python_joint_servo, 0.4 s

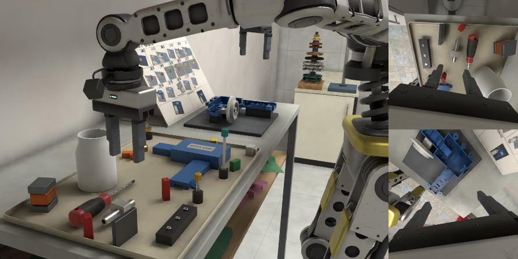R joints 108 78 -95 126 101 -98 4, 330 -310 221, 0 0 -100, 71 -71 0, 110. L joints 107 55 -124 65 -73 76 -108, 510 451 132, 0 0 -100, 92 -39 0, 48. Torso joints 468. Base. Camera 261 1069 391, 19 -93 -31, -98 -20 1
right.servo_j([1.890, 1.367, -1.658, 2.204, 1.755, -1.714, 0.064])
right.gripper.move(0.110)
left.servo_j([1.859, 0.965, -2.156, 1.140, -1.270, 1.335, -1.877])
left.gripper.move(0.048)
torso.move(0.468)
base.move(0.000, 0.000, 0.000)

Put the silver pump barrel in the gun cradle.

right.servo_j([1.890, 1.366, -1.658, 2.204, 1.756, -1.715, 0.065])
left.servo_j([1.648, 0.911, -2.101, 0.977, -1.255, 1.213, -1.912])
